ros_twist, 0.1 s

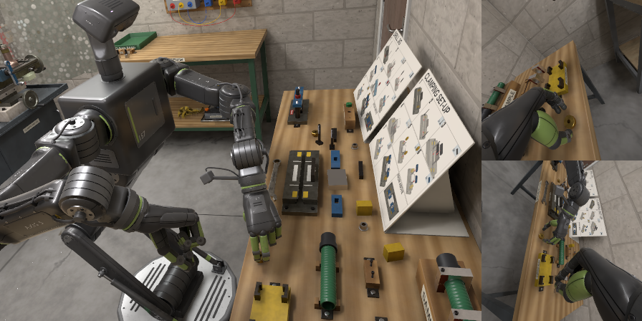R 453 -450 201, 35 -20 -91, 40 91 -4, 0, tips 14 37 123, 19 48 125, 6 44 68, -10 41 60, -22 40 55. L 506 -252 44, 1 1 -100, -49 87 0, 40, tips 15 -20 124, 24 -74 125, 7 -74 125, -10 -40 66, -22 -39 60. Base. Camera 748 -837 703, -34 77 -54, 94 33 -12

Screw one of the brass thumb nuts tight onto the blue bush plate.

right_twist: {linear: {x: 0.000, y: 0.000, z: 0.000}, angular: {x: 0.00, y: 0.00, z: 0.00}}
right_gripper: {position: 0.000}
right_thumb: {thumb_x: 0.000, thumb_y: 0.000, thumb_z: 0.000}
right_index: {index_x: 0.000, index_y: 0.000, index_z: 0.000}
right_middle: {middle_x: 0.000, middle_y: 0.000, middle_z: 0.000}
right_ring: {ring_x: 0.000, ring_y: 0.000, ring_z: 0.000}
right_little: {little_x: 0.000, little_y: 0.000, little_z: 0.000}
left_twist: {linear: {x: 0.004, y: 0.011, z: -0.064}, angular: {x: 0.00, y: 0.00, z: 0.00}}
left_gripper: {position: 0.039}
left_thumb: {thumb_x: 0.000, thumb_y: 0.000, thumb_z: 0.000}
left_index: {index_x: 0.000, index_y: 0.000, index_z: 0.000}
left_middle: {middle_x: 0.000, middle_y: 0.000, middle_z: 0.000}
left_ring: {ring_x: 0.000, ring_y: 0.000, ring_z: 0.000}
left_little: {little_x: 0.000, little_y: 0.000, little_z: 0.000}
cmd_vel: {linear: {x: 0.000, y: 0.000}, angular: {z: 0.00}}
